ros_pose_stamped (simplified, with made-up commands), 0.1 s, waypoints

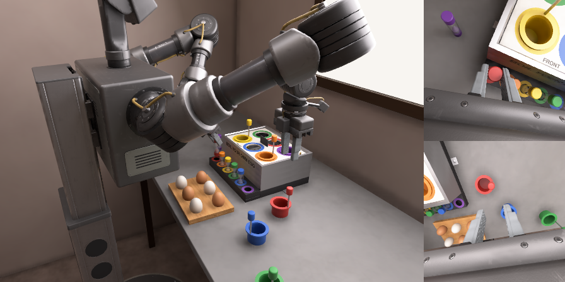R 420 -300 1046, 0 0 -100, -9 -100 0, 33. L 423 110 918, 53 6 -85, 11 -99 0, 23. Base. Camera -162 -864 1459, 45 78 -43, 86 -51 -2
right_pose: {position: {x: 0.4195, y: -0.2999, z: 1.0457}, orientation: {x: -0.999, y: 0.044, z: -0.002, w: 0.002}}
right_gripper: {position: 0.0329}
left_pose: {position: {x: 0.4235, y: 0.1100, z: 0.9176}, orientation: {x: -0.960, y: -0.051, z: -0.275, w: 0.016}}
left_gripper: {position: 0.0229}
base: {forward: 0.0000, left: 0.0000, turn_left: 0.000}

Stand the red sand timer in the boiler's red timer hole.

right_pose: {position: {x: 0.4200, y: -0.2998, z: 1.0453}, orientation: {x: -0.999, y: 0.044, z: -0.001, w: -0.001}}
left_pose: {position: {x: 0.4222, y: 0.1095, z: 0.8944}, orientation: {x: -0.960, y: -0.051, z: -0.275, w: 0.016}}
left_gripper: {position: 0.0204}
base: {forward: 0.0000, left: 0.0000, turn_left: 0.001}
